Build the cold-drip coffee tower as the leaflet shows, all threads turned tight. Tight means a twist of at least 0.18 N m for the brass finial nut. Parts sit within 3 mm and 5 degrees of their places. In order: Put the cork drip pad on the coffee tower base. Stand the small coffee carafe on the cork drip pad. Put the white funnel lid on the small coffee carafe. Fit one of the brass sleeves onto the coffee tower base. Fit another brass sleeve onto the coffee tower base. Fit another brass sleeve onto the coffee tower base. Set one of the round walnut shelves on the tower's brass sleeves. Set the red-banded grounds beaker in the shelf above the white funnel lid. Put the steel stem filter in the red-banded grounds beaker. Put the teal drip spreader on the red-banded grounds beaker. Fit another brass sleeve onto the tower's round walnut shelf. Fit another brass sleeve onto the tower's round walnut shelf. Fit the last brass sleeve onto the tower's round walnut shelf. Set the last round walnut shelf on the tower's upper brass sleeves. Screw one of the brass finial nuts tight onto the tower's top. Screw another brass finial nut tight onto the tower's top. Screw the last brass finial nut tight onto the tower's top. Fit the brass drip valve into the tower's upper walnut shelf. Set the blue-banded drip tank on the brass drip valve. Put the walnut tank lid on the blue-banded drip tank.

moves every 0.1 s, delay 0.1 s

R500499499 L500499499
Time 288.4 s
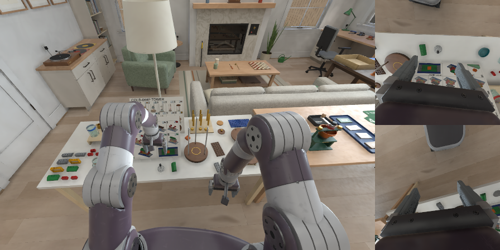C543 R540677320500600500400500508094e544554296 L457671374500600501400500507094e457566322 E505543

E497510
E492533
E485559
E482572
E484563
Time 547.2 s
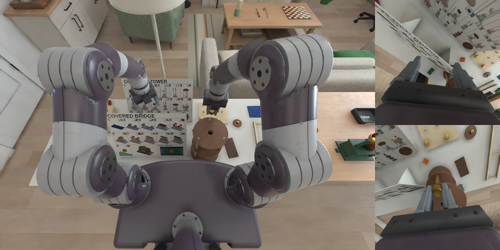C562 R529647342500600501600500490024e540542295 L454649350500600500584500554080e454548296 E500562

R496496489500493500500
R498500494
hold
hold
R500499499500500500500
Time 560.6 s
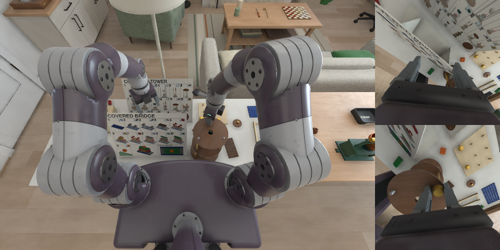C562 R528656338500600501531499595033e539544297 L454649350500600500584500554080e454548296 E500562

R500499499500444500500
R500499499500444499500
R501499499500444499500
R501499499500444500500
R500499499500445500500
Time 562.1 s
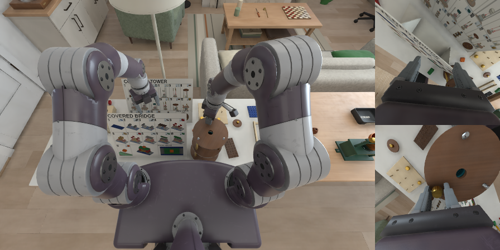C562 R528656338500600501467501405033e539543297 L454649350500600500584500554080e454548296 E500562

R500499499500444499500
R500499499500445500500
R501499499500445500500
R501499499500444500500
R500500499500444500500
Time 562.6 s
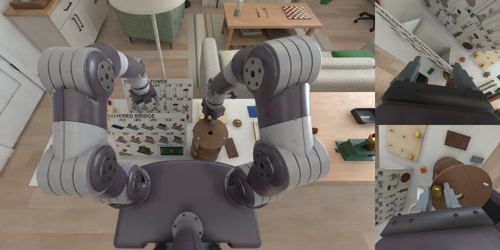C562 R528656338500600501565501424033e539543297 L454649350500600500584500554080e454548296 E500562

R500500499500444500500
R500499499500448500500
R500499499500467500500
R500499499500487500500
hold
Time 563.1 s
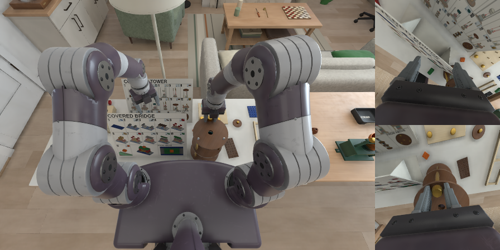C562 R528656338500600501600500504033e539543297 L454649350500600500584500554080e454548296 E500562

hold
R500500499501524500488
R500500499501547500500
R501499498500555500500
R501499498500556501500
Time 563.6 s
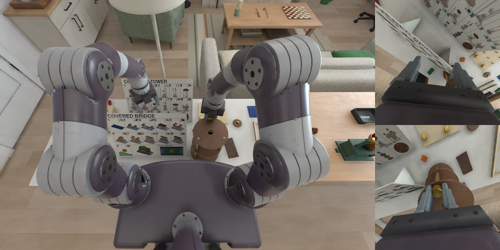C562 R528656338500600501596500472025e539543297 L454649350500600500584500554080e454548296 E500562

R501499498500556501495
R501499498500556500500
R501499498500556500500
R501499498500557500500
R502499498500556500500
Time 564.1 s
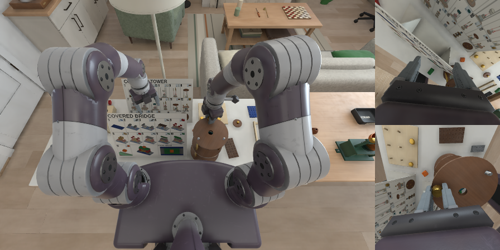C562 R528656338500600501525501403025e539543297 L454649350500600500584500554080e454548296 E500562

R502499498500556500500
R502499497500557500500
R501499497500556500500
R501499497500557500500
R501499497500556500500
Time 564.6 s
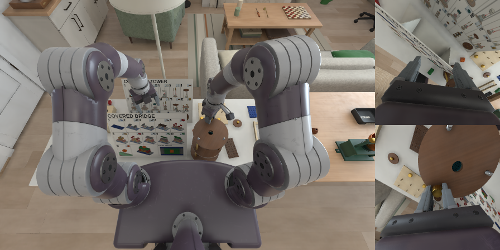C562 R528656338500600501429501430025e539544297 L454649350500600500584500554080e454547296 E500562

R501499497500556500500
R501499497500556501500
R501499497500556501500
R501499497500556500500
R500499497500556500500
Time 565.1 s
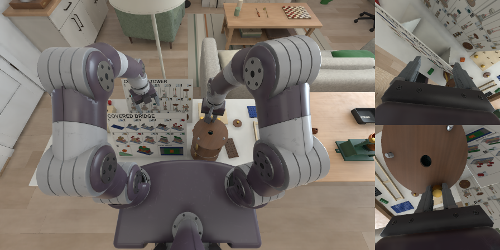C562 R528656338500600501407500536025e539544297 L454649350500600500584500554080e454548296 E500562

R500499497500557500500
R500499497500556501500
R500499497500556501500
R500499497500556500500
R500499497500556500500
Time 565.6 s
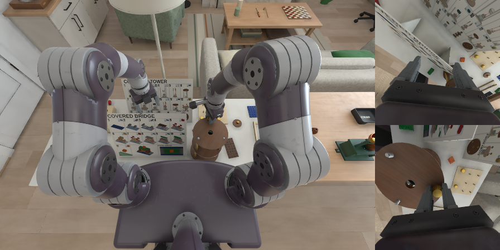C562 R528656338500600501474499597025e539544297 L454649350500600500584500554080e454548296 E500562

R500499498500556500500
R500499498500557500500
R500499498501556500500
R500499498501552500500
R500499498500533500500
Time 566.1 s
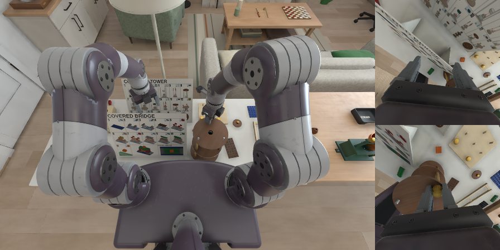C562 R528656338500600501571499571025e539544297 L454649350500600500584500554080e454548296 E500562

R500499498500512500500
R500499498500502500500
hold
R500499498500496500510
R500499498500477500508
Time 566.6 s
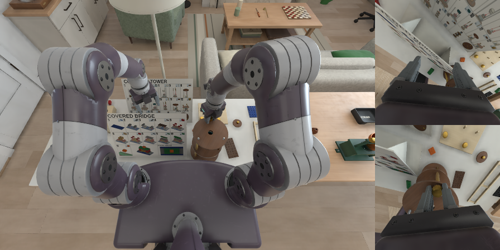C562 R528656338500600501588499547025e538544297 L454649350500600500584500554080e454548296 E500562

R500499499500456500500
R500499500500446500500
R501500500500444500500
R501500499500444500500
R500499499500443500500
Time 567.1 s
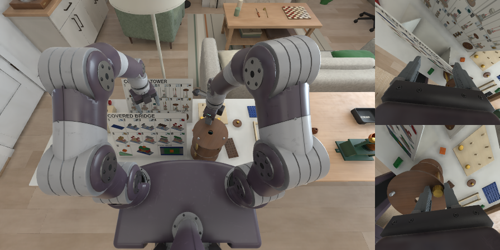C562 R528656338500600501533499594033e539544297 L454649350500600500584500554080e454548296 E500562

R500499499500444500500
R500499499500444500500
R501499499500444500500
R501499499500444500500
R500499499500444499500
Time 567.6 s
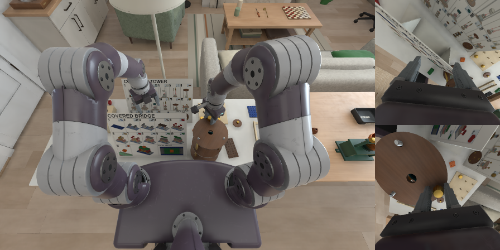C562 R528656338500600501435499576033e539544297 L454649350500600500584500554080e454548296 E500562

R500499499500444499500
R500500499500444500500
R500500499500445500500
R500499499500444500500
R500499499500444499500
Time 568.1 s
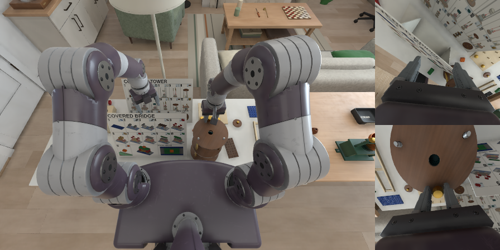C562 R528656338500600501402500482033e539544297 L454649350500600500584500554080e454548296 E500562

R501499499500444499500
R500499499500444500500
R500499499500443500500
R500500499500444500500
R501500499500444499500
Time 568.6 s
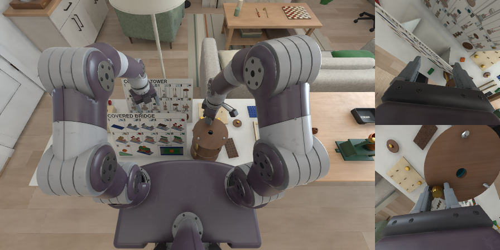C562 R528656338500600501466501406033e539543297 L454649350500600500584500554080e454548296 E500562

R501499499500444499500
R500499499500443500500
R500499499500444500500
R500499499500444500500
R500499499500444500500
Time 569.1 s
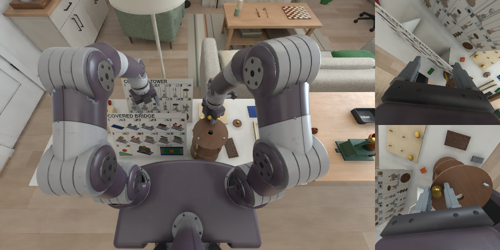C562 R528656338500600501565500424033e539544297 L454649350500600500584500554080e454548296 E500562

R500500499500444500500
R500500499500448500500
R501499499500467500500
hold
hold
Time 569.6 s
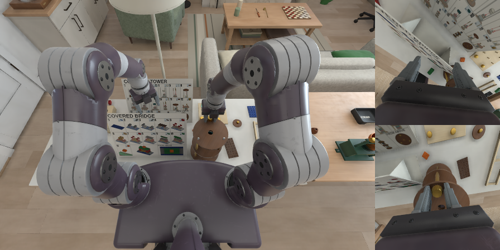C562 R528656338500600500600500504033e539544298 L454649350500600500584500554080e454548296 E500562

R500500499501500500500
hold
R500499499500500500500
hold
hold
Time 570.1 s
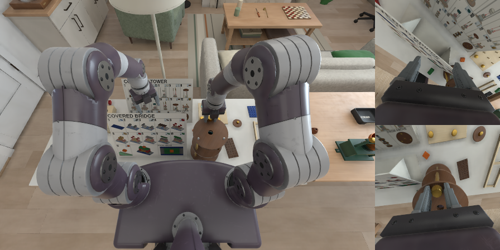C562 R528656338500600501600500505033e539544297 L454649350500600500584500554080e454548296 E500562

R500499499500523500488
R500499499500546500500
R501500498500556500500
R501500498500557500500
R501500498500556500494
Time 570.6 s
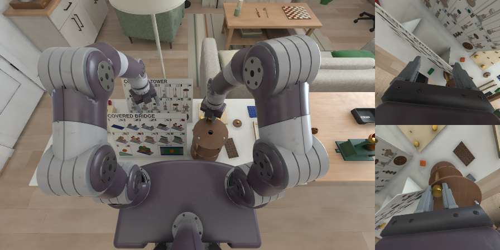C562 R528656338500600501583500444025e539544297 L454649350500600500584500554080e455548296 E500562

R501500498500556500500
R501500498500556501500
R501500498501556501500
R502500498500557500500
R502499497500556500500
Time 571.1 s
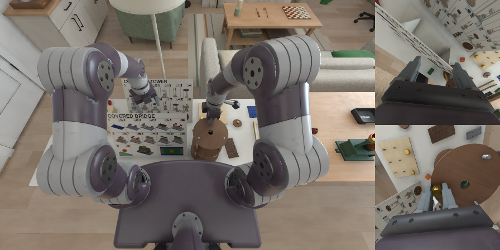C562 R528656338500600501494501400025e539544297 L454649350500600500584500554080e454548296 E500562

R502499497500556500500
R501500497500556500500
R501500497500557500500 L501499498
R501500497500556501500
R501500496500556501500
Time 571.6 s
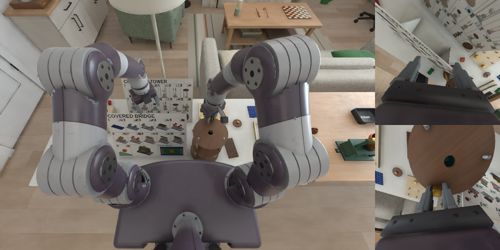C562 R528656338500600502411501455025e538544297 L454649350500600500584500554080e454548296 E500562

R501500496499556501500
R501500496499555501500
R501500496499556500500
R500500496500557500500
R500500496500556501500
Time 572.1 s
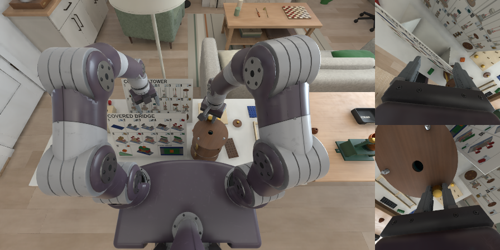C562 R528657338501600501422499563025e538544297 L454649350500600500584500554080e454548296 E500562

R500500497500556501500
R500500497500556501500
R500500497500556501500
R500500497500556501500
R500500497500556500500
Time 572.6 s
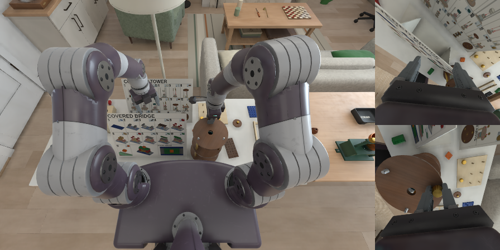C562 R528657338500600501504499600025e539544297 L454649350500600500584500554080e454548296 E500562

R500500497500557500500
R500500497500556501500
R500500498500553501500
R500499498500533500500
hold
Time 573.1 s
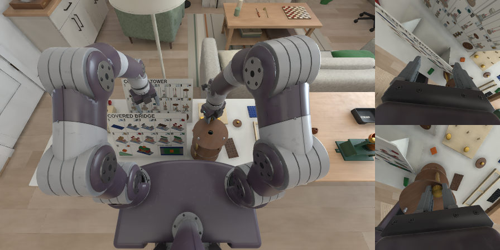C562 R528657338500600501586499552025e539544297 L454649350500600500584500554080e454548296 E500562

hold
hold
R500499498499477500510
R500499498499454500508
R500499498500444500500
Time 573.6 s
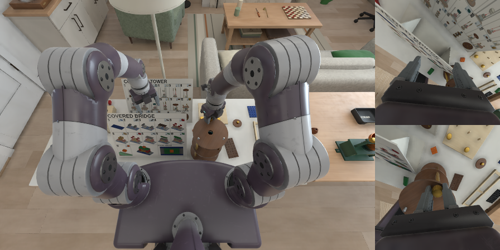C562 R528657338500600501575500566036e538544297 L454649350500600500584500554080e454548296 E500562

R500500499500443500500
R501500499500444500500
R501499499500444500500
R500499499500444500500
R500499499500444500500
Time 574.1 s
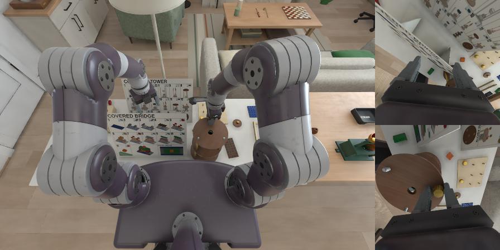C562 R528657338500600501470499596033e539544297 L454649350500600500584500554080e454548296 E500562

R500499499500444500500
R500499499500444500500
R500500499500444500500
R501500499500444499500
R501499499500445499500
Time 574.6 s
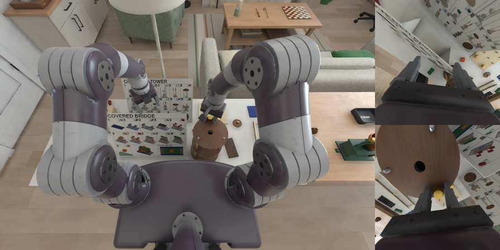C562 R528657338500600501405500532033e539544298 L454649350500600500584500554080e454548296 E500562

R500499499500444500500
R500499499500444500500
R500499499500444500500
R500499499500444500500
R501500499500445500500
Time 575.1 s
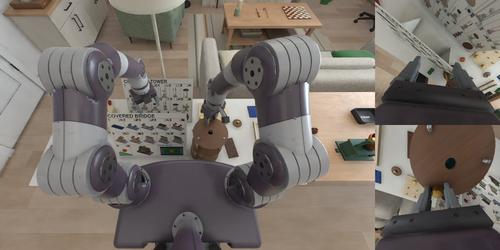C562 R528657338500600501424500435033e539544298 L454649350500600500584500554080e454548296 E500562

R501500499500444500500
R500499499500444499500
R500499499500444499500
R500499499500444500500
R500499499500444500500
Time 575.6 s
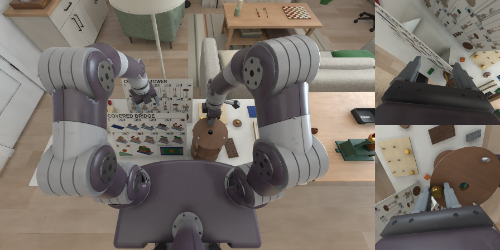C562 R528657338500600500518500402033e538544298 L454649350500600500584500554080e454548296 E500562

R500499499500443500500
R500500499500444500500
R501500499500444500500
R501499499500445500500
R500499499500448500500
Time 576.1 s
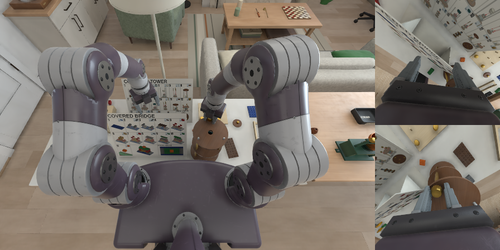C562 R528657338500600500597500476033e538544298 L454649350500600500584500554080e454548296 E500562

R500499499500467500500
R500499499501488500500
hold
hold
R500500499500524500481
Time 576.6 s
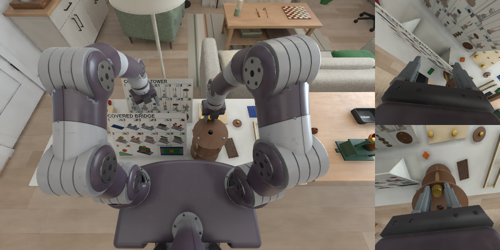C562 R528657338500600501600500506033e538544297 L454649350500600500584500554080e454548296 E500562

R500500499500547501500
R501500499500555501500
R502500499500556500500
R502500499500556500500
R502500499500557501500
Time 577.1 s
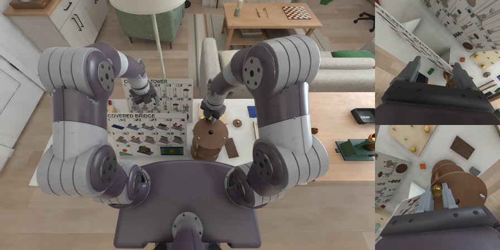C562 R528657338500600501570501429025e539544298 L454649350500600500584500554080e455548296 E500562

R502500499500557501500
R503500498500557500500
R503500498500557500500
R503500497500557500500
R502500497500557500500
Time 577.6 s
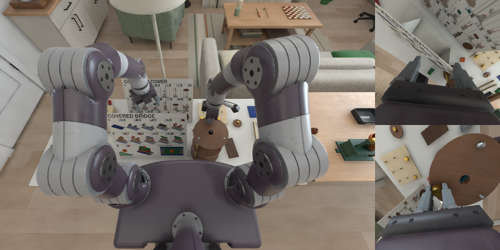C562 R528657338500600501474501404025e539544297 L454649350500600500584500554080e455548296 E500562

R502500497500556500500
R502500496500553500500
R502500496500549500500
R502500496500540500500
R501500496500533500500
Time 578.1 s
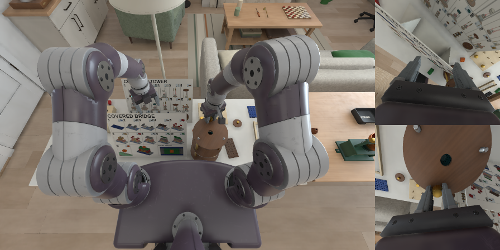C562 R528657338500600501404500471026e538544297 L454649350500600500584500554080e454548296 E500562

R500500498500530500500
R500500499500529500500
R501499499500529500500
R501499499500527500500
R501499499500517500500
